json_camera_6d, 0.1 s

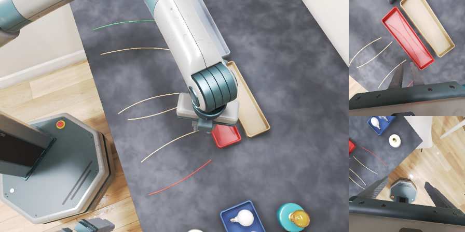R -158 258 457, 4 31 95, -50 83 -25, 128. L 78 30 704, 4 31 95, 98 15 -9, 24. Camera 743, -4 -32 -95
{"right": {"position": [-0.158, 0.258, 0.457], "rotation": [0.864, 0.467, -0.188, -0.502, 0.826, -0.255], "gripper": 0.128}, "left": {"position": [0.078, 0.030, 0.704], "rotation": [0.171, -0.938, 0.301, 0.984, 0.151, -0.090], "gripper": 0.024}}

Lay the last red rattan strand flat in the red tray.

{"right": {"position": [-0.158, 0.257, 0.457], "rotation": [0.864, 0.467, -0.188, -0.502, 0.826, -0.256], "gripper": 0.128}, "left": {"position": [0.059, 0.072, 0.692], "rotation": [0.459, -0.849, 0.261, 0.888, 0.426, -0.177], "gripper": 0.024}}
